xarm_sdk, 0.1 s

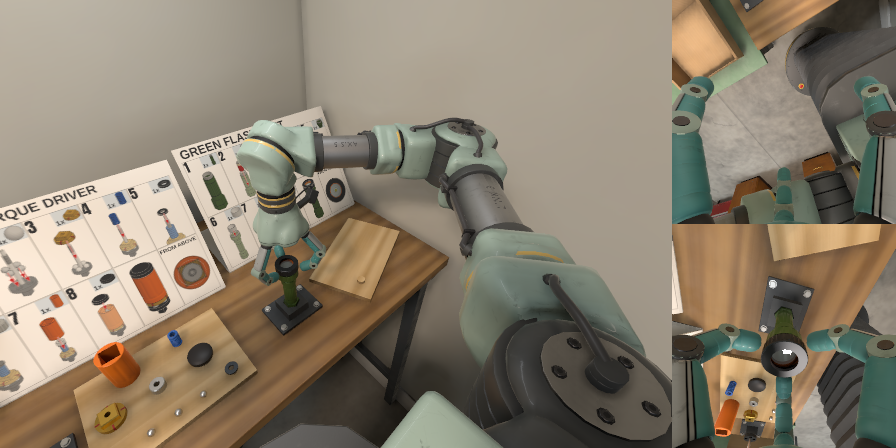R 452 -286 128, 0 0 -100, -96 29 0, 49, tips 0 -33 133, 28 16 134, -29 16 134. L 248 192 366, 0 0 -100, 0 -100 0, 142, tips 0 82 147, 71 -41 147, -71 -41 147. Base. Head -44 39. Camera 87 -60 576, 56 -54 -63, -70 -72 0
right.set_servo_cartesian([452.4, -285.8, 128.5, 179.9, -0.1, -107.0])
right.set_gripper_position(296)
right.move_thumb(0.0, -32.6, 133.5)
right.move_index(28.4, 16.2, 133.6)
right.move_middle(-28.6, 16.4, 133.6)
left.set_servo_cartesian([247.5, 192.0, 365.9, 179.9, 0.2, 0.1])
left.set_gripper_position(850)
left.move_thumb(0.0, 82.0, 146.6)
left.move_index(71.1, -41.0, 146.5)
left.move_middle(-71.1, -41.0, 146.5)
base.move(0.0, 0.0, 0.0)
head.move(-44.1, 38.9)

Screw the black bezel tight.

right.set_servo_cartesian([452.2, -286.0, 128.2, 180.2, 0.3, -72.0])
right.set_gripper_position(298)
right.move_index(28.6, 16.4, 133.7)
right.move_middle(-28.1, 16.6, 133.7)
left.set_servo_cartesian([247.5, 191.9, 365.9, 179.8, 0.1, 0.1])
